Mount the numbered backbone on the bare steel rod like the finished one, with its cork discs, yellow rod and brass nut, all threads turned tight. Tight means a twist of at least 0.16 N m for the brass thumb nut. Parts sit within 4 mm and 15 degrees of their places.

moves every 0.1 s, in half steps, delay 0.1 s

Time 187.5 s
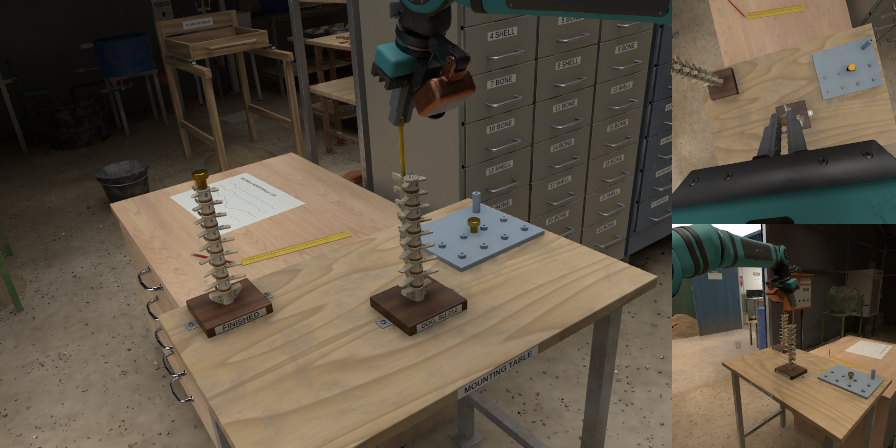C525 R520573472479591537587500549010

R503576499
R503568499
R501554498
R502538497
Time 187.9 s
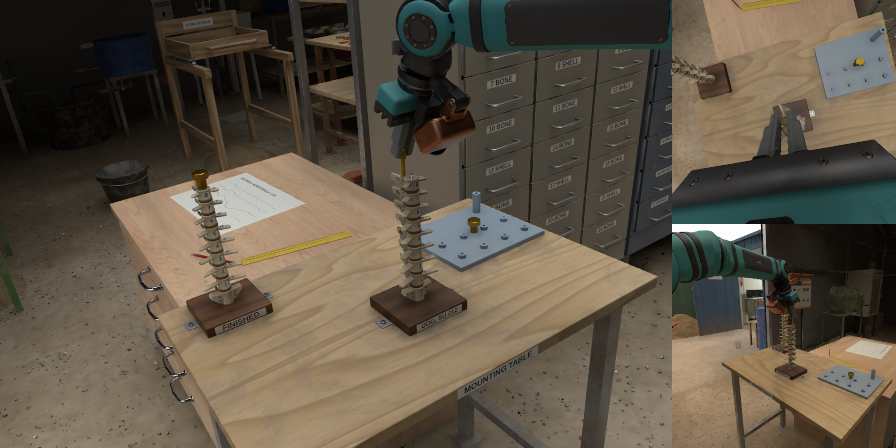C525 R520585472479591537587500549010

R502526497
R501514498
R503506499
hold
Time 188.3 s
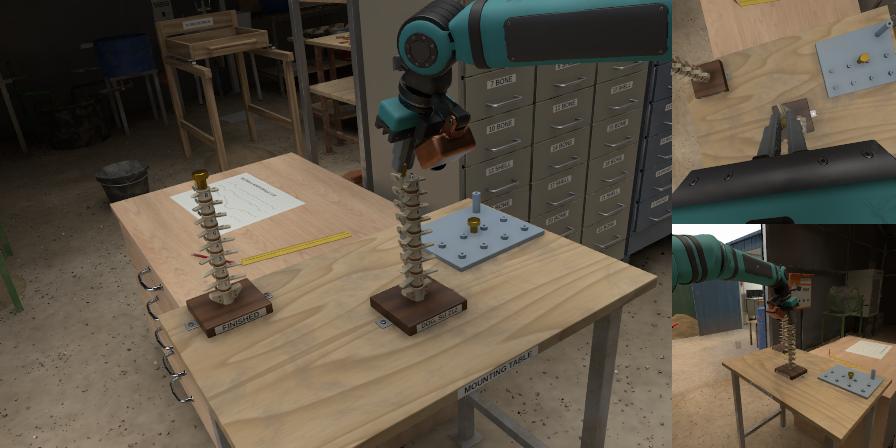C525 R520589472479591537587500549010

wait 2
R501498498
hold
R502498501
hold
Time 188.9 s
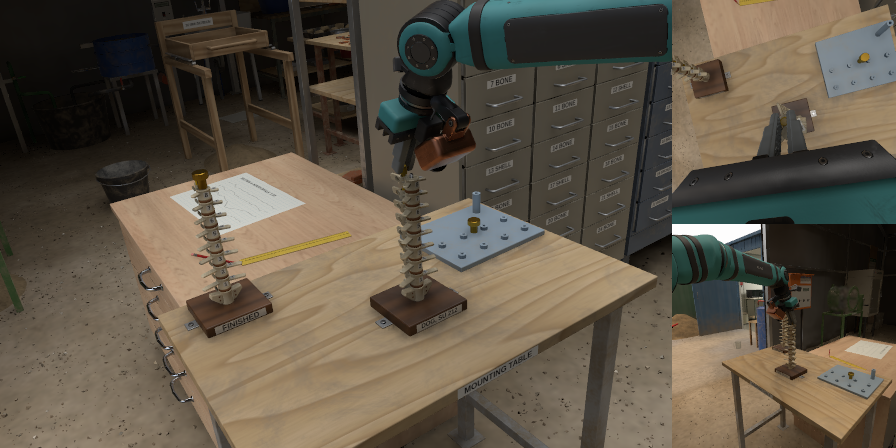C525 R520589472479591537587500549010

hold
hold
R503498499500500500510
hold
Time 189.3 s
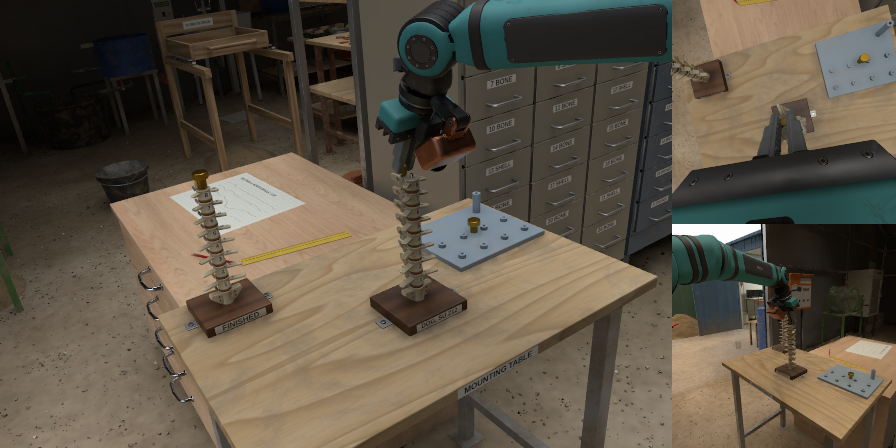C525 R520589472479591537587500549010

hold
hold
R502494501
R501482510497502498500
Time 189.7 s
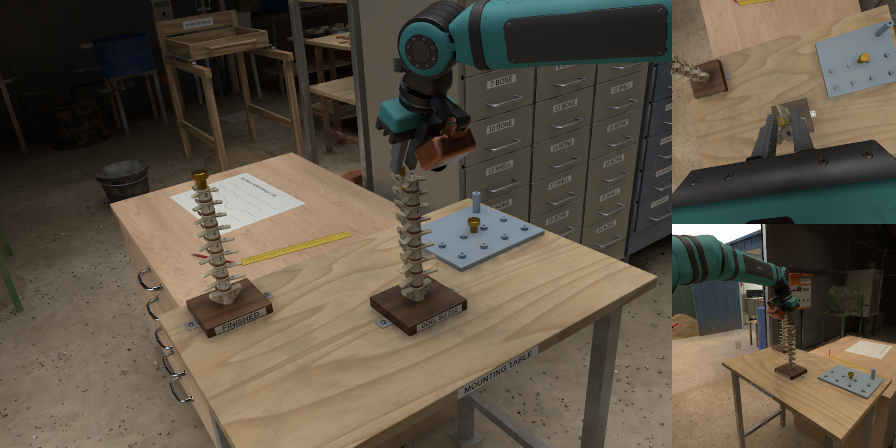C525 R520590472479591537587500549020

R503468527493504496500
R510472560488510493500
R522488589482514490500
R544522605481514490500
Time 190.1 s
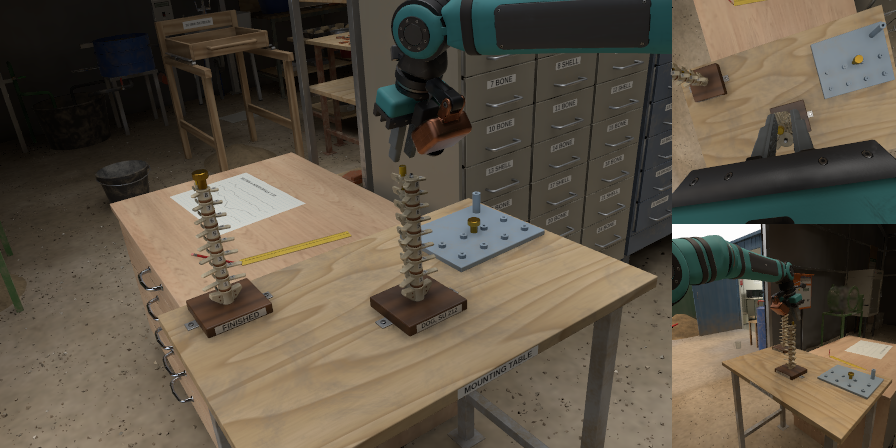C525 R521586478483593533589500546020

R561556602479514492524
R576582591483512494500
R583596584484510493500
R585600582485510494500
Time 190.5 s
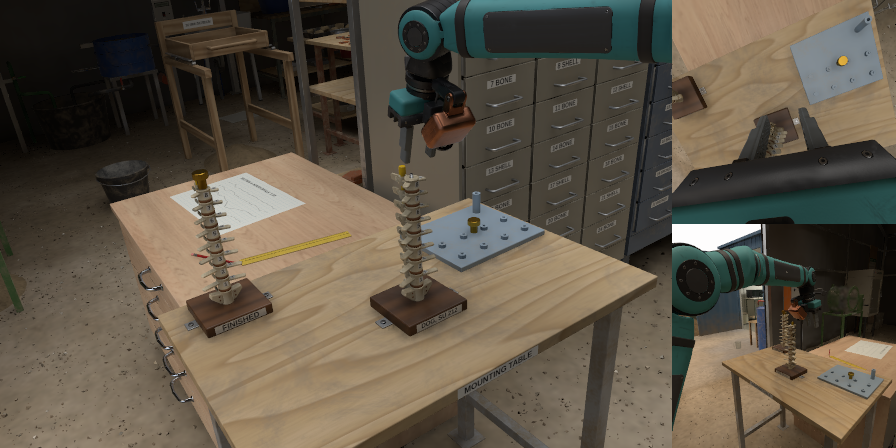C525 R531596496490597523592500539044

R583600582483510493500
R581600584483510493500
R580602584483510494500
R579604582485510495500
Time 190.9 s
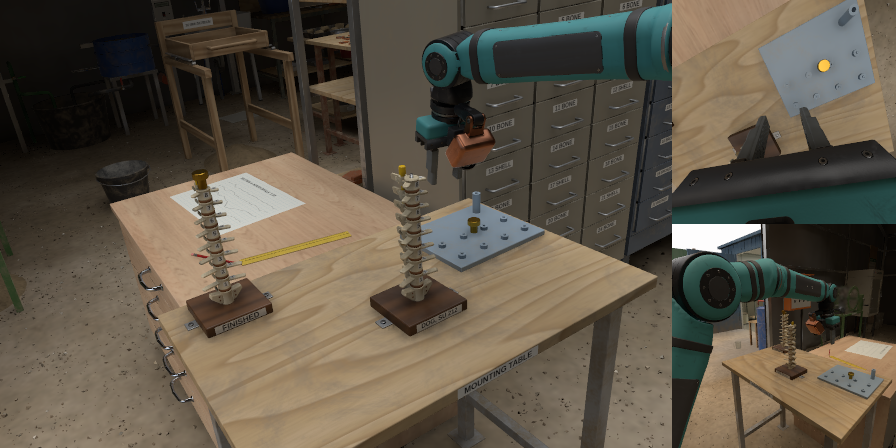C525 R545614510495599513594501533044

R577604577485510495500
R567594571485510495500
R558580564487508494500
R542560550491508495500
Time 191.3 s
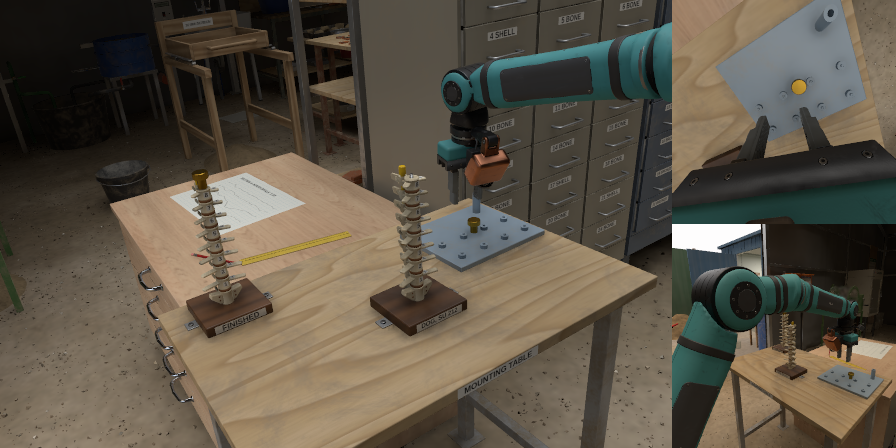C525 R558632524498600504596501528044

R526540534
R514520516496504499500
R505508505
hold
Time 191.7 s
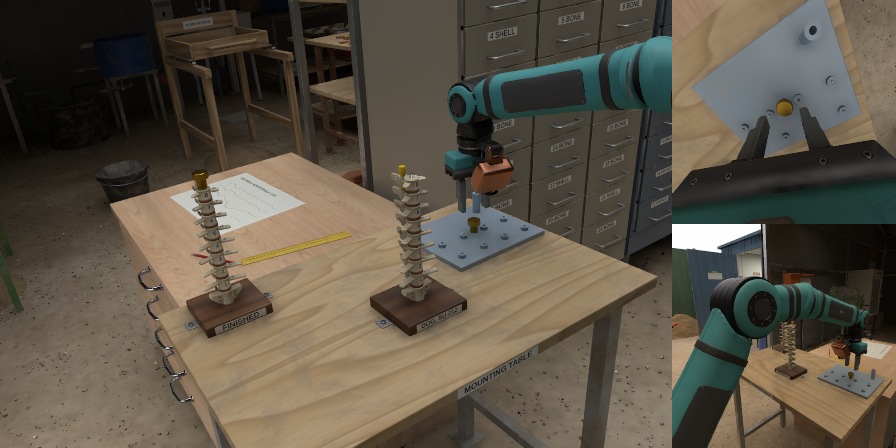C525 R562639530500600500597500525044

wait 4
R499494496
hold
hold
hold
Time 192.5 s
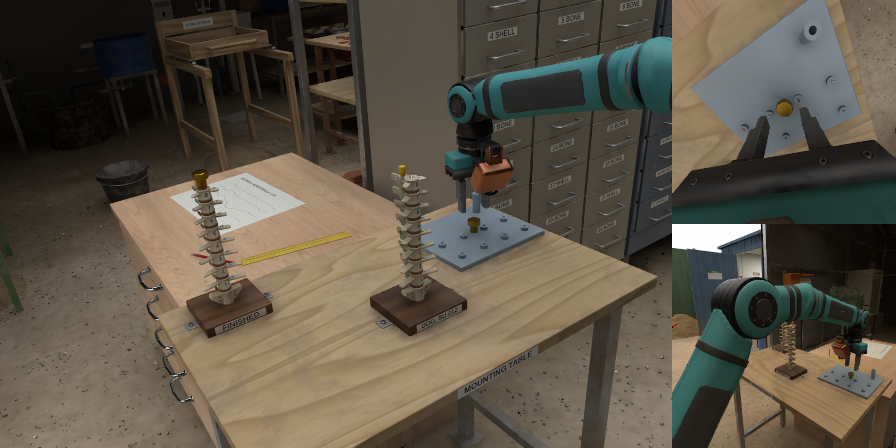C525 R562639530500600500597500524044

hold
R500510498
R500522498
R500532500
R500532500
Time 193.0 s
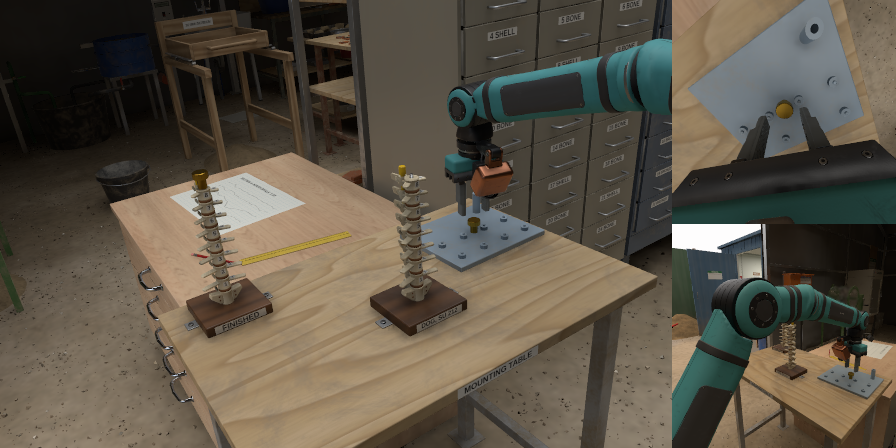C525 R562641530500600500597500525044

R500530500
R500524498
R500516498
R500506498500500500460
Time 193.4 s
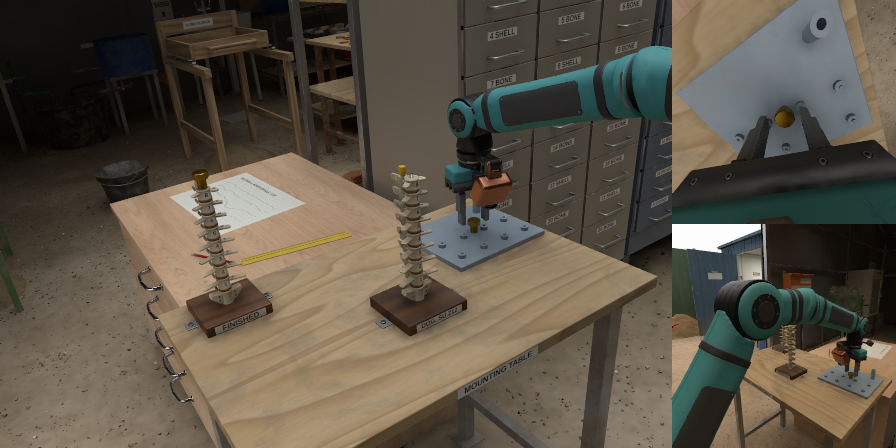C525 R562647530500600500597500525044

R500500498500500500460
R500498498500500500467
hold
R501494496
R496478491502498500500
R488456481502496500500
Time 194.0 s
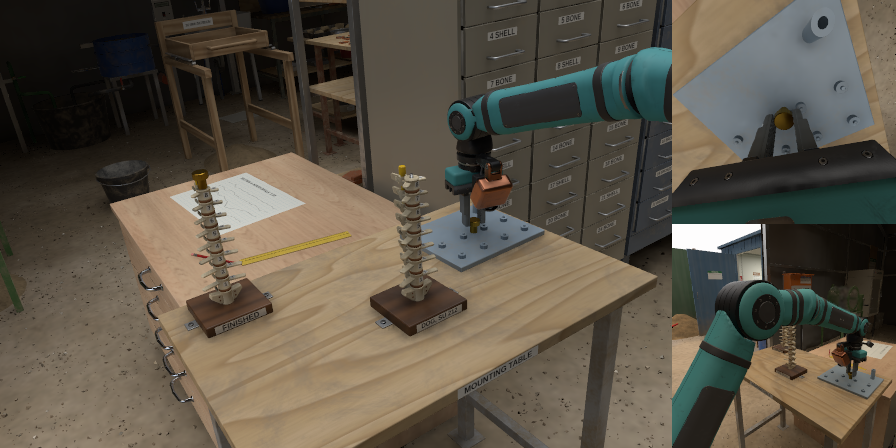C525 R562647530500600499597500525025

R475428461502492500500
R462410440500490500500
R456396428500488500500
R454390422500488500500
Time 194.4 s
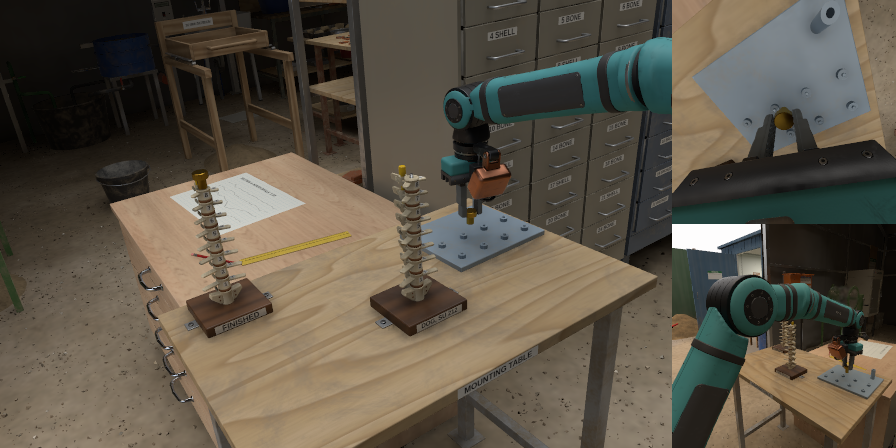C525 R558638525500600500596500528025

R454384419500486500500
R456386416498486499500
R454388414498484499500
R454390414498484499500
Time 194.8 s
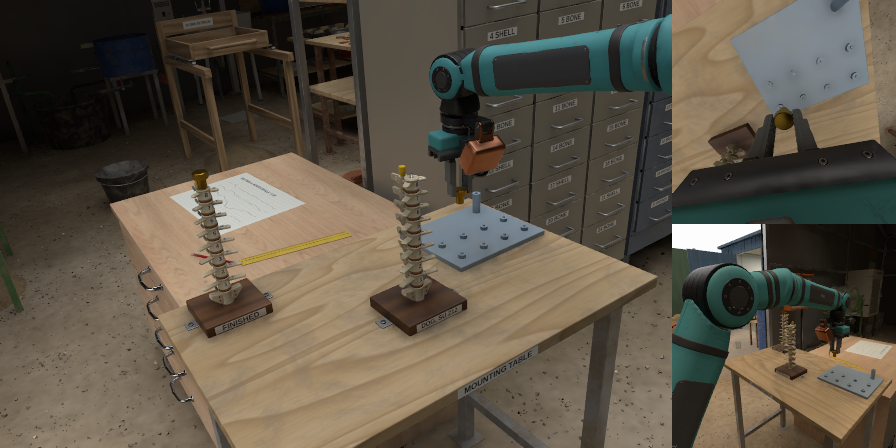C525 R551619511500600500593500536025

R455386415500486500500
R455384417500486500500
R455388415500486500500
R451398409499484502500
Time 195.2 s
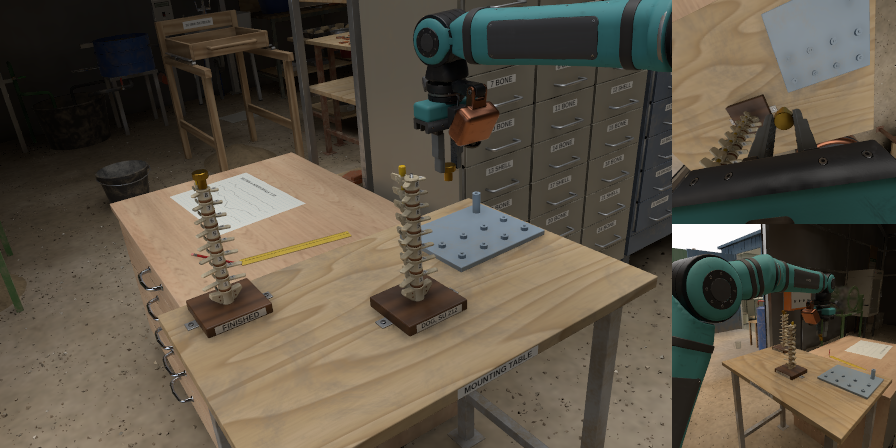C525 R543600497500600500590500544025

R441418400499482502500
R435438394500480500500
R435458397500480500500
R441476409500482500500
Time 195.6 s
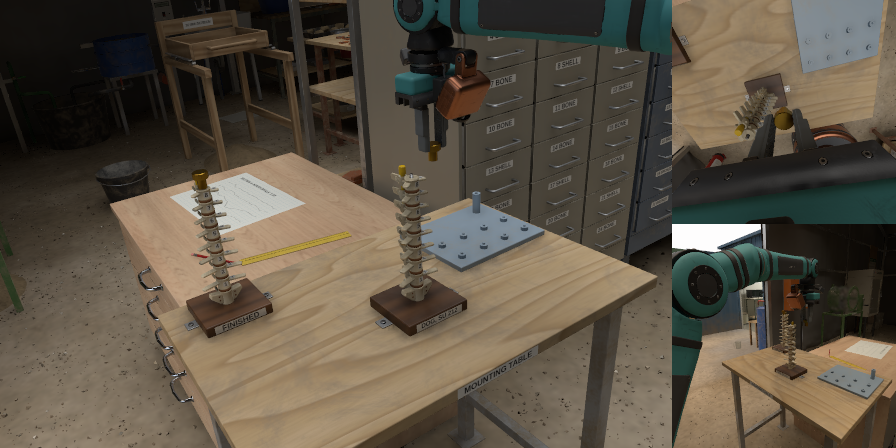C525 R533585481500600500585500553025

R456492432499486502500
R469500454
R483502475499496502500
R493500490500498500500
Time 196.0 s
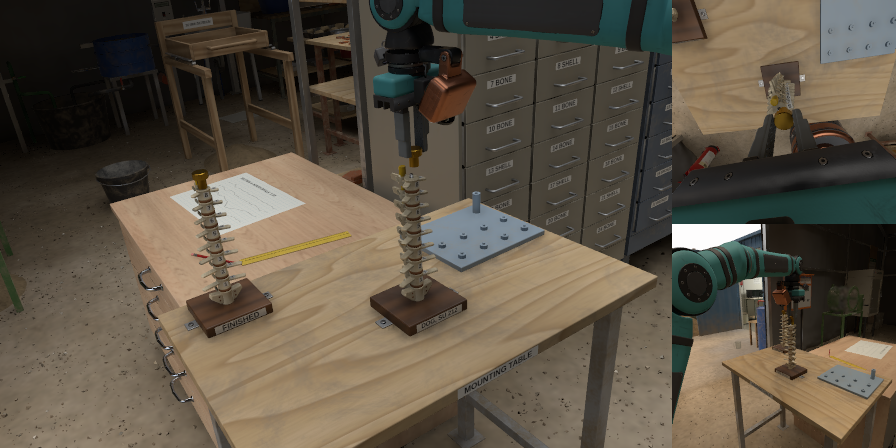C525 R524583467500600500580500561025

R500498497
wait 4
R503498500
R504498501
hold
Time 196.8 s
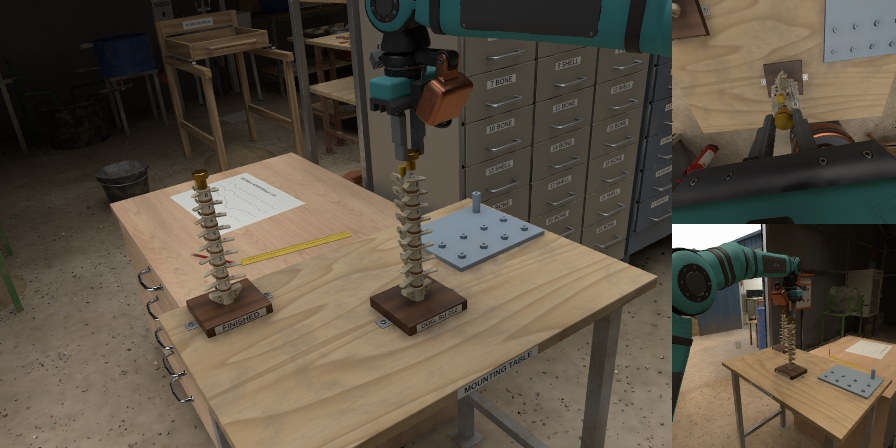C525 R523583467500600500579500561025

hold
hold
R501502498
R501506498
R501508498
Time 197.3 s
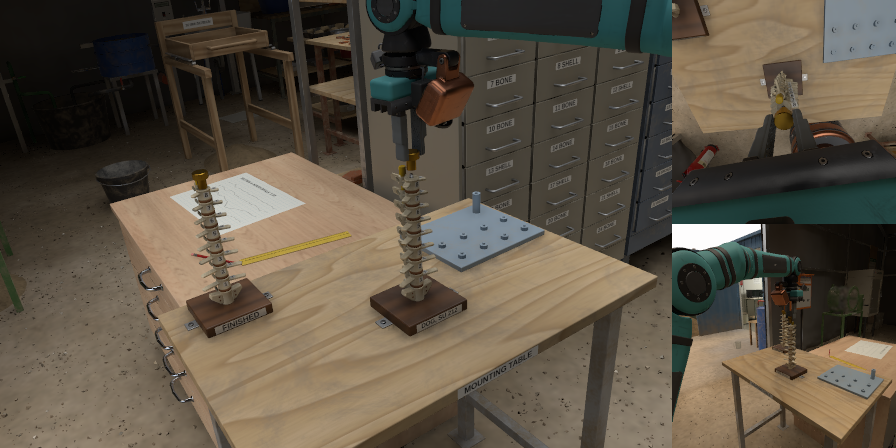C525 R523583467500600500579500561025

R501508498
R501508498
R501508498
hold
